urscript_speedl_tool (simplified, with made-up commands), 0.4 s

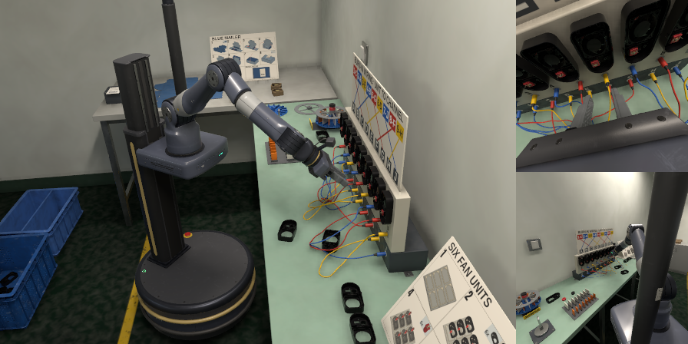R 228 785 1304, 74 68 3, 5 0 -100, 36. Base. Camera 956, -3 49 87, 100 6 0

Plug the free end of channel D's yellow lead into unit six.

speedl(in_tool([-0.041, -0.081, -0.171, 0.00, -0.01, 0.01]), a=5)
rq_move(93)
set_base([0.000, 0.000, 0.000])
